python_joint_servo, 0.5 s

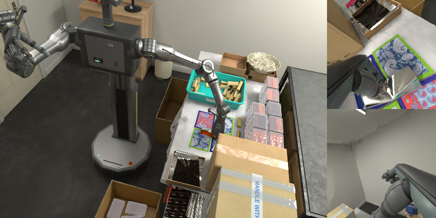R joints 88 23 85 58 -84 54, 708 5 1737, 8 83 -54, 91 16 38, 114, tips 18 -13 147, 25 124 148, 5 125 149, -15 125 145, -33 123 122. L joints -36 61 62 -80 41 123, 58 808 816, -42 0 -91, -91 1 42, 0, tips 17 -47 149, 19 -64 150, 8 -52 82, -11 -49 73, -25 -48 66. Torso joints 927. Camera 1434 668 2360, -69 -14 -71, -26 96 7
right.servo_j([1.530, 0.401, 1.490, 1.020, -1.469, 0.951])
right.gripper.move(0.114)
right.move_thumb(0.018, -0.013, 0.147)
right.move_index(0.025, 0.124, 0.148)
right.move_middle(0.005, 0.125, 0.149)
right.move_ring(-0.015, 0.125, 0.145)
right.move_little(-0.033, 0.123, 0.122)
left.servo_j([-0.631, 1.063, 1.082, -1.389, 0.717, 2.142])
left.gripper.move(0.000)
left.move_thumb(0.017, -0.047, 0.149)
left.move_index(0.019, -0.064, 0.150)
left.move_middle(0.008, -0.052, 0.082)
left.move_ring(-0.011, -0.049, 0.073)
left.move_little(-0.025, -0.048, 0.066)
torso.move(0.927)

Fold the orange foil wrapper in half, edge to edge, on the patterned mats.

left.servo_j([-0.592, 1.015, 1.014, -1.403, 0.720, 2.070])
left.move_thumb(0.018, -0.054, 0.147)
left.move_index(0.020, -0.056, 0.148)
left.move_ring(-0.012, -0.049, 0.073)
